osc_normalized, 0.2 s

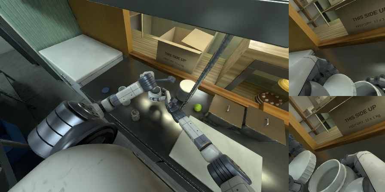R 456 227 127, -12 94 -32, 99 13 2, 79, tips 14 1 124, 21 95 125, 4 96 125, -13 96 121, -28 92 108. L 447 257 204, 22 4 -97, -74 -64 -19, 70, tips 15 -4 125, 21 -88 125, 4 -90 125, -13 -85 122, -28 -85 109. Head 37 54. Camera 99 44 650, 46 35 -81, 61 -80 0

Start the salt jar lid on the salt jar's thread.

[0.005, 0.079, -0.003, 0.004, -0.001, 0.021, -0.35, 0.000, 0.000, 0.000, 0.000, 0.000, 0.000, 0.000, 0.000, 0.000, 0.000, 0.000, 0.000, 0.000, 0.000, 0.000, 0.037, -0.090, -0.035, -0.017, 0.088, 0.036, -0.14, 0.000, 0.000, 0.000, 0.000, 0.000, 0.000, 0.000, 0.000, 0.000, 0.000, 0.000, 0.000, 0.000, 0.000, 0.000, 0.000, 0.000]
